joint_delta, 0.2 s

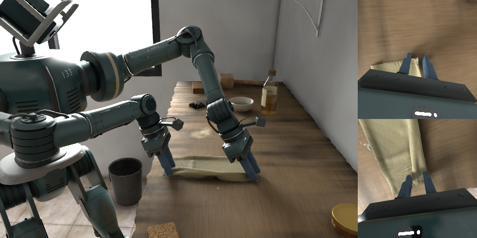R joints 88 -16 -94 82 -110 77 65, 374 219 918, 28 20 -94, 60 -80 0, 29. L joints -58 133 34 96 -106 45 78, 573 368 918, 48 20 -85, 38 -93 0, 30. Torso joints 372. Camera 960 -298 1417, -66 63 -40, 70 72 -2

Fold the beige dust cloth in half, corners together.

R499500499499500500499501 L499500500499500499499500
